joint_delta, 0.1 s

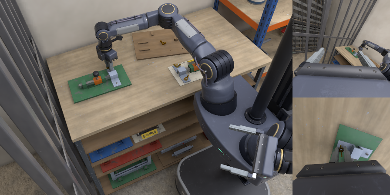R joints -101 -59 -102 69 -76 86 -32, 421 -597 47, 0 0 -100, -34 94 0, 15. L joints 35 -29 -9 149 72 76 65, 286 163 312, 69 -72 -7, -68 -68 29, 110. Torso joints 525. Base. Camera 635 415 1003, -24 -59 -77, -90 42 -4

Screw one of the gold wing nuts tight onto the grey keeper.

R503499500503500498501485 B500500500
